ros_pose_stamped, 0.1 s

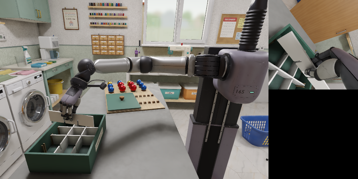R 321 -686 1023, 0 -21 -98, 99 -10 2, 1, tips 13 32 105, 20 45 105, 5 46 105, -9 35 51. Base. Camera 772 -377 1315, -93 -14 -34, -15 99 2
pose: {position: {x: 0.3208, y: -0.6860, z: 1.0230}, orientation: {x: 0.739, y: 0.665, z: -0.072, w: 0.078}}
gripper: {position: 0.0008}
thumb: {thumb_x: 0.0126, thumb_y: 0.0325, thumb_z: 0.1049}
index: {index_x: 0.0205, index_y: 0.0455, index_z: 0.1052}
middle: {middle_x: 0.0053, middle_y: 0.0463, middle_z: 0.1052}
ring: {ring_x: -0.0086, ring_y: 0.0347, ring_z: 0.0510}
base: {forward: 0.0000, left: 0.0000, turn_left: 0.000}

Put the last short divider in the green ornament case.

pose: {position: {x: 0.3200, y: -0.6870, z: 1.0225}, orientation: {x: 0.739, y: 0.665, z: -0.071, w: 0.079}}
gripper: {position: 0.0002}
thumb: {thumb_x: 0.0135, thumb_y: 0.0378, thumb_z: 0.1029}
index: {index_x: 0.0198, index_y: 0.0429, index_z: 0.1043}
middle: {middle_x: 0.0052, middle_y: 0.0444, middle_z: 0.1044}
ring: {ring_x: -0.0086, ring_y: 0.0348, ring_z: 0.0509}
base: {forward: 0.0313, left: 0.0049, turn_left: 0.002}
